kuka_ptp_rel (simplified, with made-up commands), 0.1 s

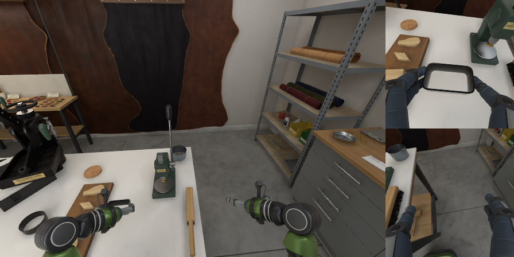R joints 18 0 140 50 -99 86, 520 -247 1042, 72 -4 -69, -6 -100 0, 126, tips 0 -75 146, 12 74 147, -12 74 147. L joints 19 -1 140 51 -99 84, 518 258 1040, 72 6 -69, 7 -100 0, 78, tips 0 46 145, 12 -48 147, -12 -49 146. Torso joints 597. Base. Camera 122 -5 1626, 85 -5 -52, -6 -100 0

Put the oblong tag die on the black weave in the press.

L: GRIP(63.3)
SET_base({forward -1.3, left 31.8, turn_left -0.06})
